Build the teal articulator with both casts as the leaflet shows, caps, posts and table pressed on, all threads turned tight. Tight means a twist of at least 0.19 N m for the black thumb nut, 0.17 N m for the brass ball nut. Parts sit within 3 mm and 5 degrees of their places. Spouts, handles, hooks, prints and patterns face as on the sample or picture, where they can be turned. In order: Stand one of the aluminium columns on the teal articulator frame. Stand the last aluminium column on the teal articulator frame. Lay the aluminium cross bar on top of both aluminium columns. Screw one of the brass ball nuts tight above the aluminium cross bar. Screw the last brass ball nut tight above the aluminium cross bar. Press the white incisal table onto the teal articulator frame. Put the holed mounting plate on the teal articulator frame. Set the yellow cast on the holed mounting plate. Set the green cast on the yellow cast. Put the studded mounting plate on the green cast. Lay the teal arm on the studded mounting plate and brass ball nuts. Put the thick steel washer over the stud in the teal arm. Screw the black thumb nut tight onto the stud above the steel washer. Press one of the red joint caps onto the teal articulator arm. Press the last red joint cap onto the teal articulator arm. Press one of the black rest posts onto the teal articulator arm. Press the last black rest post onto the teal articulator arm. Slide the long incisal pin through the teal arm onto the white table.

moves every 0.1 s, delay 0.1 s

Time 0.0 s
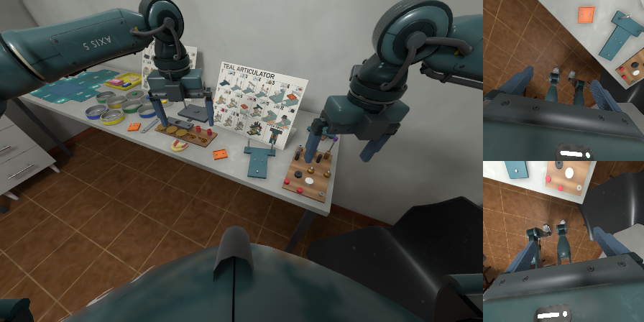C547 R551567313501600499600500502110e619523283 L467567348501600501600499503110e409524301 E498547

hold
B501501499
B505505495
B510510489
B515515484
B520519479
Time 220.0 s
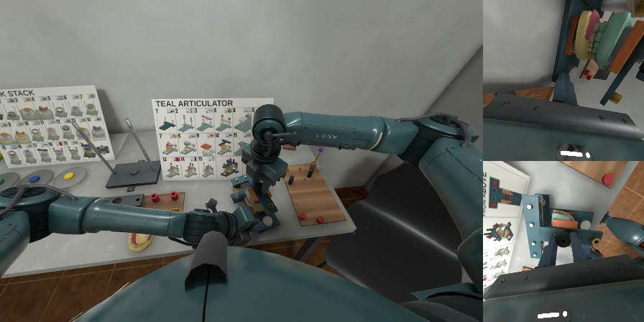C546 R515605323501600500558499419026e589552312 L517627307568566530561425526000e407571286 E492546

R500500500500558500500
R501500500500559500500
R501500500500559500500
R500500500500559500500e501503499
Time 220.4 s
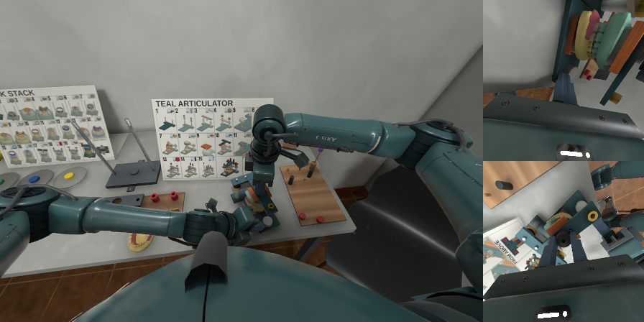C546 R516605323501600499478500402026e589555311 L517627307568566530561425526000e407571286 E492546

R500500500500558500500
R500500500500558500500
R500500500500558500500
R500500500500558500500
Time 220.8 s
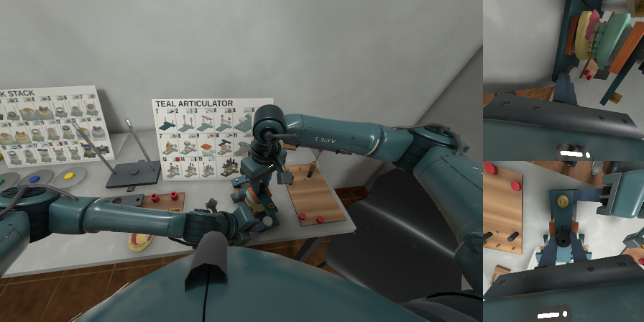C546 R516605323501600499413500451026e589557311 L517627307568566530561425526000e407571286 E492546

R500500500500558500500
R500500500500558500500
R500500500500558500500
R500500500500558500500
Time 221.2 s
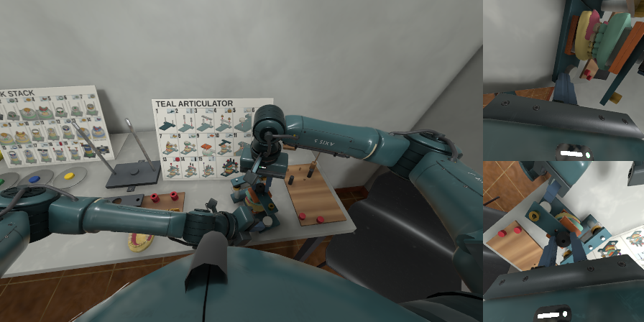C546 R516605323500600499405501531026e588560310 L517627307568566530561425526000e407571286 E492546

R500500500500558500500
R500499500500558500500
R500499500500558500500e498505499
R500499500500554500500
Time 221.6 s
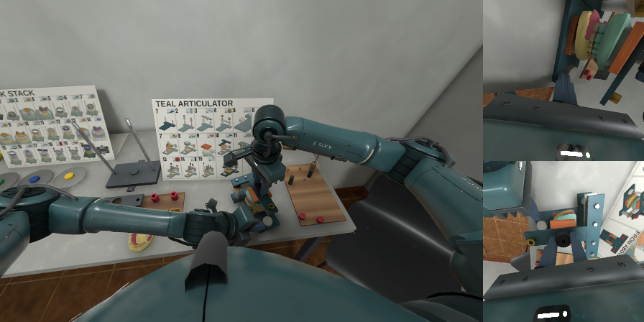C546 R516605323500600499460501592026e588564309 L517627307568566530561425526000e407571286 E492546

R500499501500534500500
R500500501500514500500
R500499500
hold
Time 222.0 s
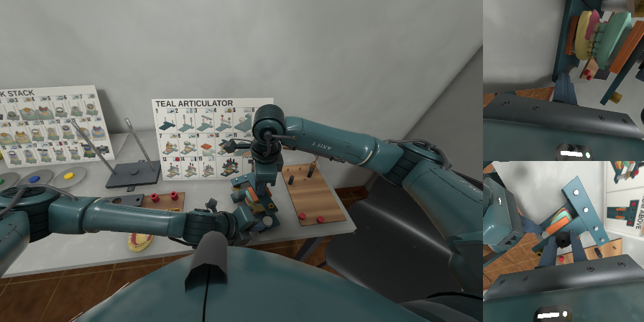C546 R516605323500600499500501600026e587565308 L517627307568566530561425526000e407571286 E492546

R500499500500500500510
hold
hold
hold
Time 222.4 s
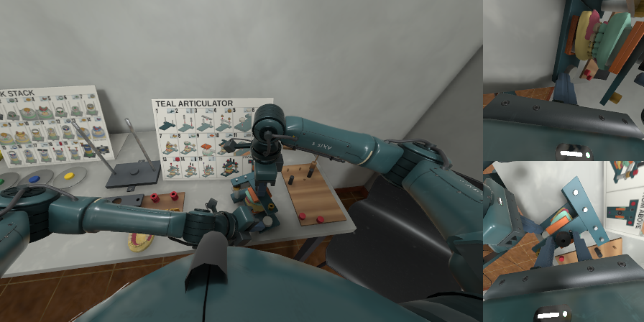C546 R516605323500600500500500600036e587565309 L517627307568566530561425526000e407571287 E492546

R500501500500496500500
R500501500500477500500
R500500500500456500500
R501500500500444500500
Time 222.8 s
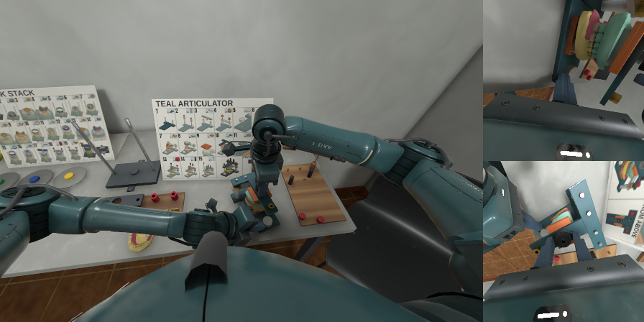C546 R515605323500600500478501598036e587564309 L517627307568566530561425526000e407571287 E492546

R500500500500442500500
R500500500500442500500
R500500500500442500500
R500500500500442500500
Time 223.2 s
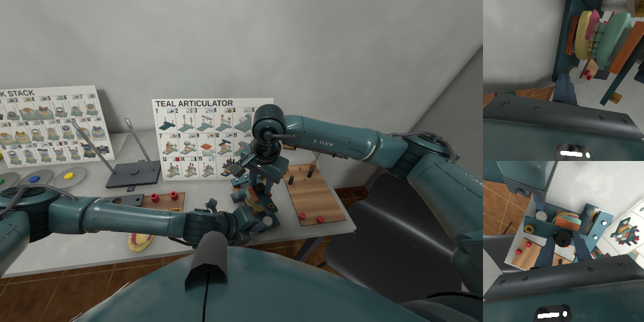C546 R516605323501600500413501550036e588561310 L517627307568566530561425526000e407571287 E492546

R500500500500442500500
R500500501500442500500
R500500500500442501500
R500500500500442501500
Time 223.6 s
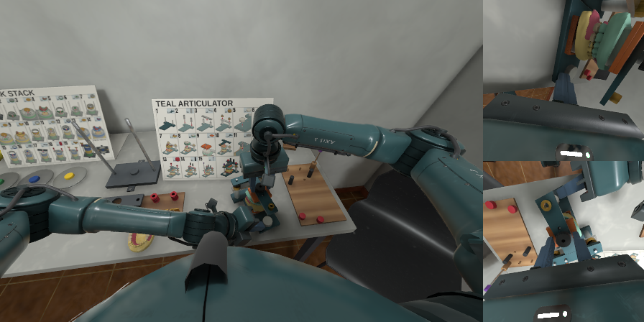C546 R515605323501600500405500469036e588558310 L517627307568566530561425526000e407571287 E492546

R501500500500442500500
R500500500500442500500
R500500500500442500500
R500500501500442500500
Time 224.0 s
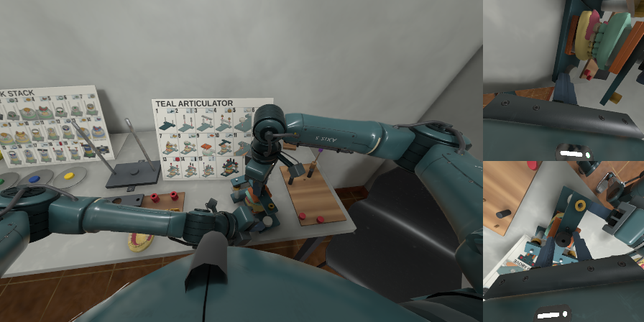C546 R515605323500600499459500409036e589556311 L517627307568566530561425526000e407571287 E492546

R500500501500442500500
R500500500500442500500
R500500500500442500500e502492501
R500500500500442500500
